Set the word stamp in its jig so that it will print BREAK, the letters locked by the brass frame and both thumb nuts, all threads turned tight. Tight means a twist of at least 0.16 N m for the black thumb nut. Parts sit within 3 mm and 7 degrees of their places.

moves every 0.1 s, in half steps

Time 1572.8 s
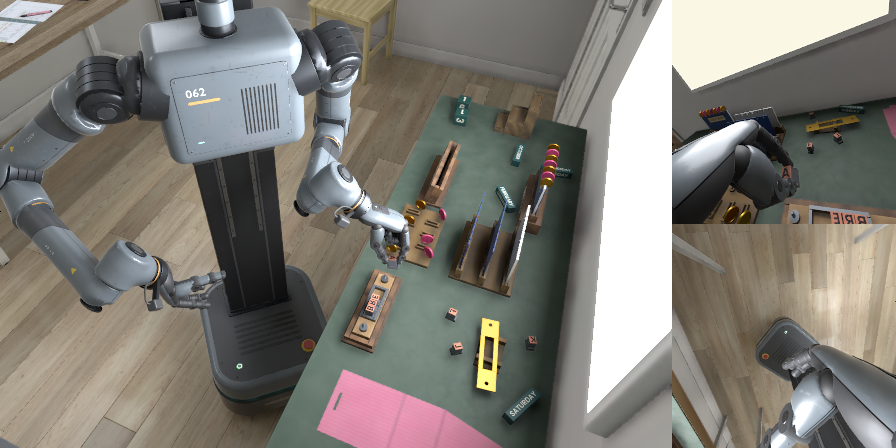C548 R434723406583540540455589505096t517487622i529606623m506607625r482607621e336670440 L532712422516594471402513488003t517468623i525441625m506455563r486458556e498692520

hold
hold
L504498509502498500500
L508496519502496500500
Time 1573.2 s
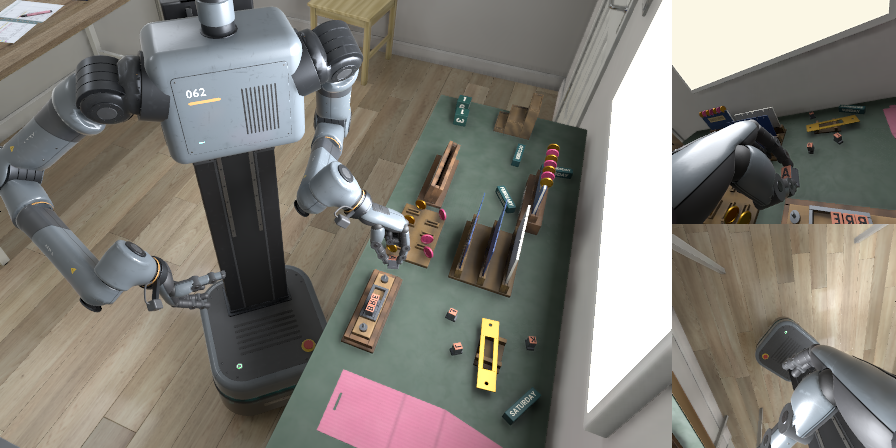C548 R434723406583540540455589505096t517487622i529606623m506607625r482607621e336670440 L533711423516594471402513487003t517468623i525441625m506455563r486458556e498692520

L510500524500494500500
L510502524500494500500
L505502513500496498500
L501500504
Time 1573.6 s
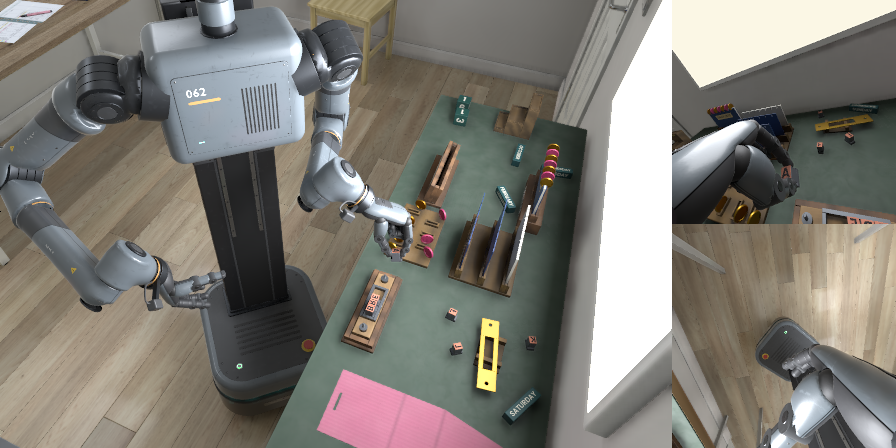C548 R434723406583540540455589505096t517487622i529606623m506607625r482607621e336670440 L535712427517594472402513484003t517468623i525441625m506455563r486458556e497690524

hold
hold
B500500498
L500500500 B500500488
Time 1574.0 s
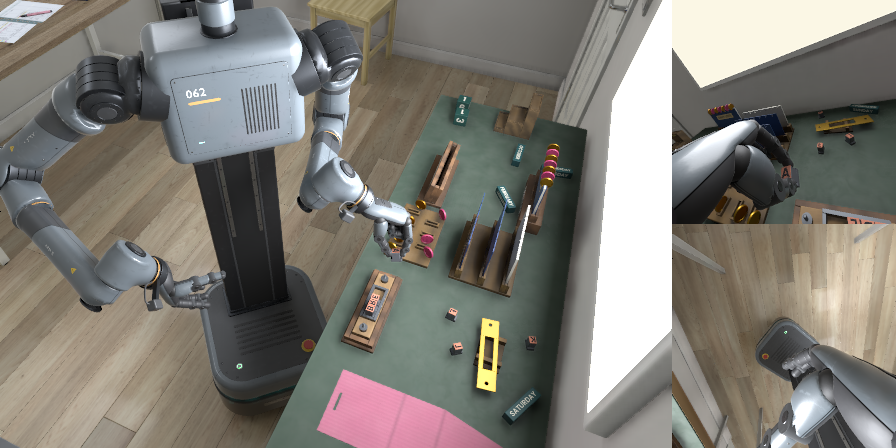C548 R433723406583540540455589505096t517487622i529606623m506607625r482607621e336670440 L535712427518594472402513484003t517468623i525441625m506455563r486458556e497690524

B500500471
B500500454
L498500498 B500500448
R498500500 B500500453
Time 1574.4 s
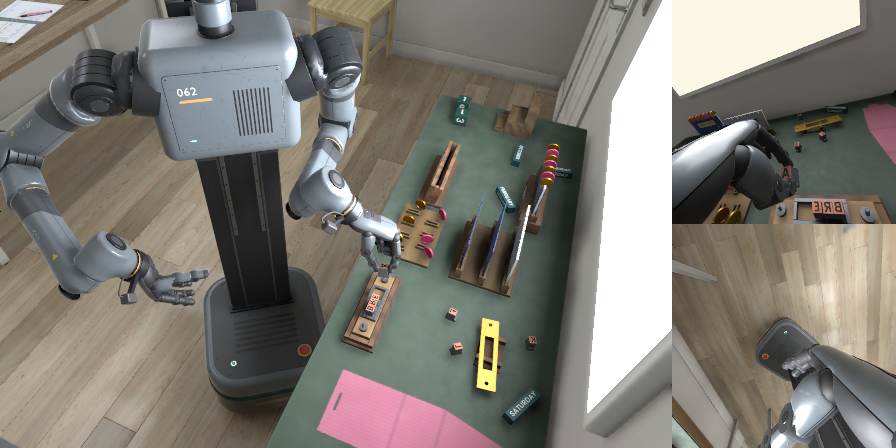C548 R423723408587540528456589511096t517487622i529606623m506607625r482607621e331670453 L526712415514594469401513497003t517468623i525441625m506455563r486458556e502690517

B500500468
hold
L502500502
hold
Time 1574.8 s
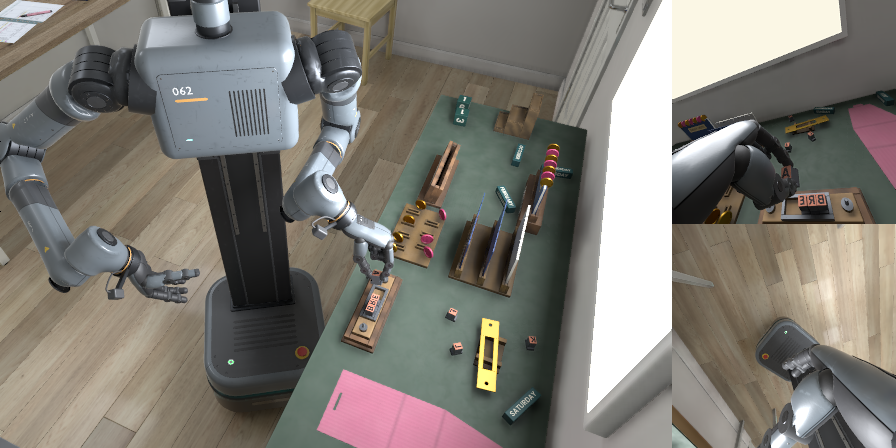C548 R420723409588540525456589513096t517487622i529606623m506607625r482607621e330670459 L523712412513594469401513501003t517468623i525441625m506455563r486458556e504690513

hold
hold
hold
hold
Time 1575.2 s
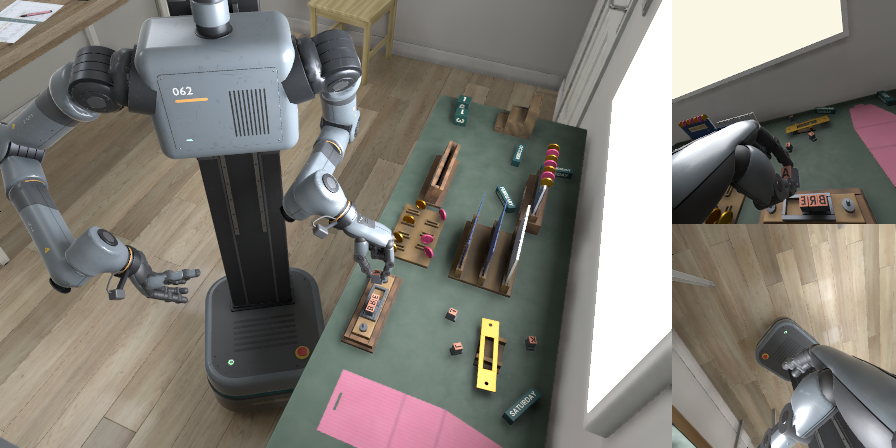C548 R420723408588540525456589513096t517487622i529606623m506607625r482607621e330670459 L523712412513594469401513501003t517468623i525441625m506455563r486458556e503690514

L502500498
L506498488
L511496477500498502500
L514500472500496502500
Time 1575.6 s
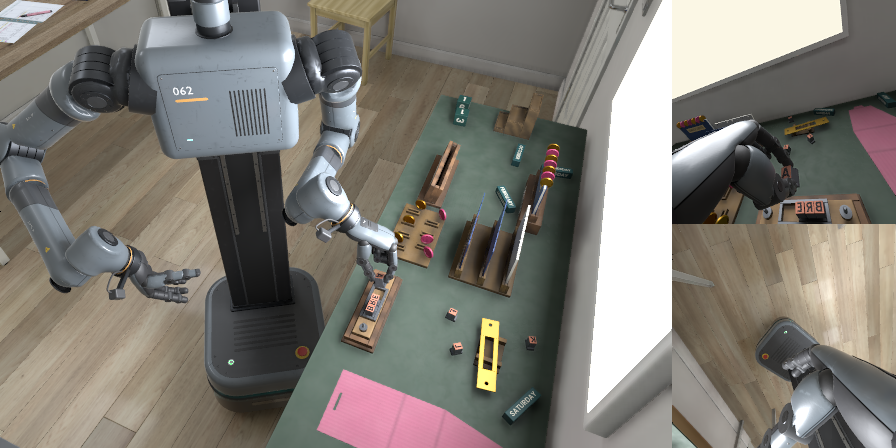C548 R420723409588540525456589513096t517487622i529606623m506607625r482607621e330670459 L525711409512594469401513500003t517468623i525441625m506455563r486458556e503692511

L512504473
L509502484
hold
hold
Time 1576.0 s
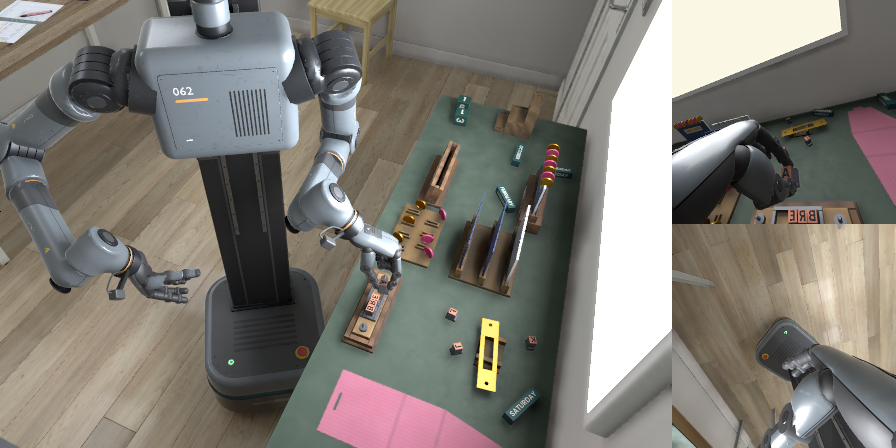C548 R420723408588540525456589513096t517487622i529606623m506607625r482607621e330670459 L527712406512594469401513499003t517468623i525441625m506455563r486458556e503694506

hold
B499500500
B490500500
B475500500
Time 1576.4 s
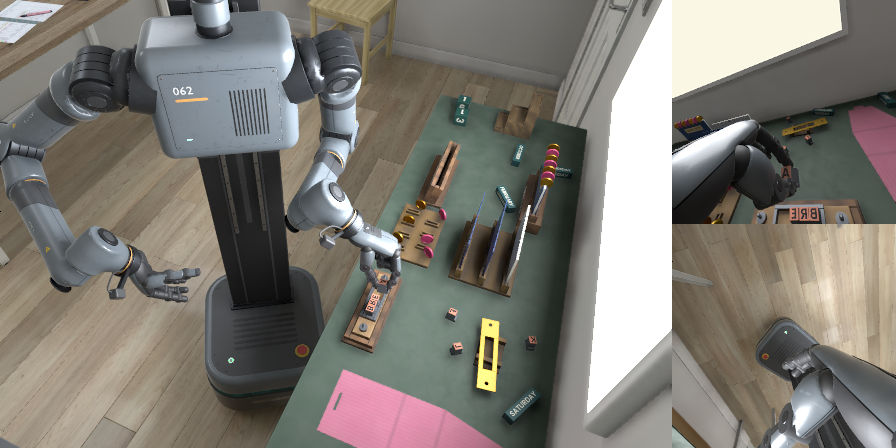C548 R420724410588540525456589513096t517487622i529606623m506607625r482607621e329670460 L526712407512595470401513499003t517468623i525441625m506455563r486458556e503694508

B463500500
B462500500
B470500500
L501502494 B485500500
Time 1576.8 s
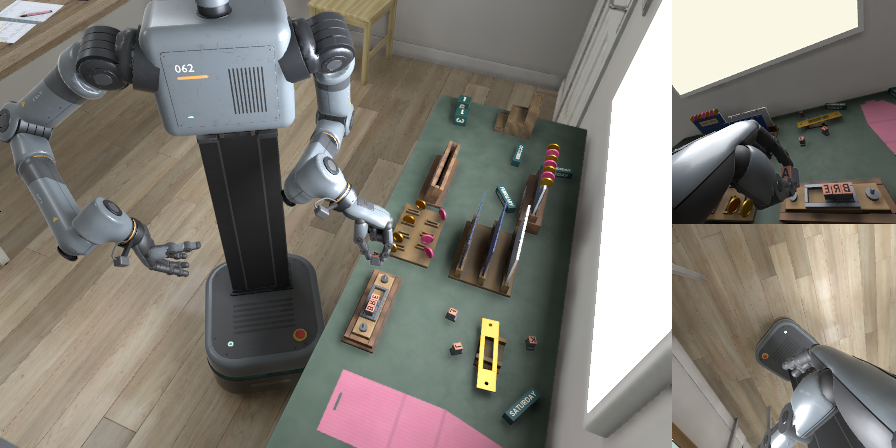C548 R417723428588540524456589512096t517487622i529606623m506607625r482607621e327670475 L523711425513594469401513499003t517468623i525441625m506455563r486458556e500694523

hold
hold
hold
hold
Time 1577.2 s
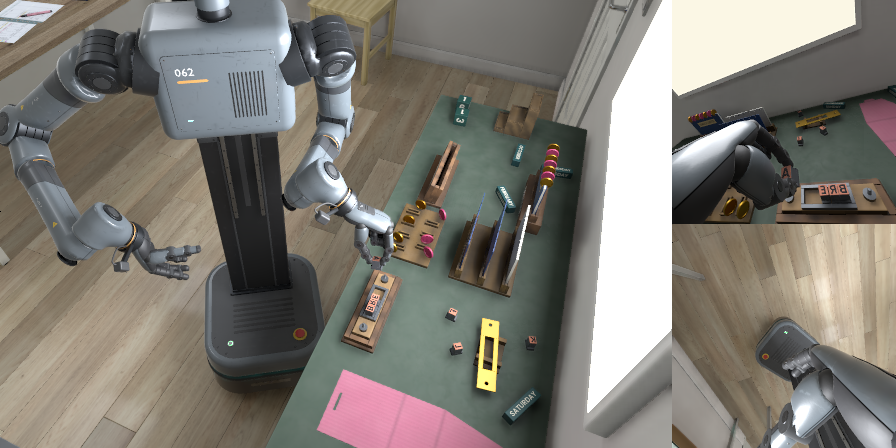C548 R417723425588540525456589513096t517487622i529606623m506607625r482607621e327670476 L524712422512594470401513499003t517468623i525441625m506455563r486458556e500694523

hold
hold
hold
hold
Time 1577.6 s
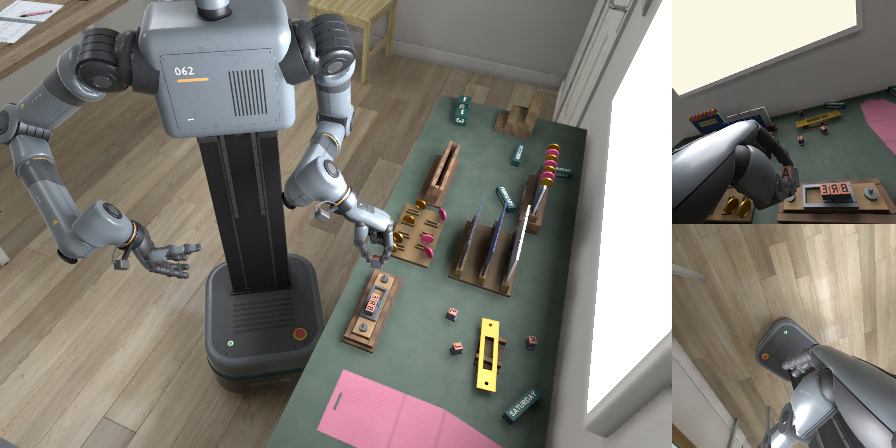C548 R417723425588540525456589513096t517487622i529606623m506607625r482607621e327670476 L524712423512594469401513499003t517468623i525441625m506455563r486458556e500694523

hold
L499496513
L501496522500498500500
L502500526
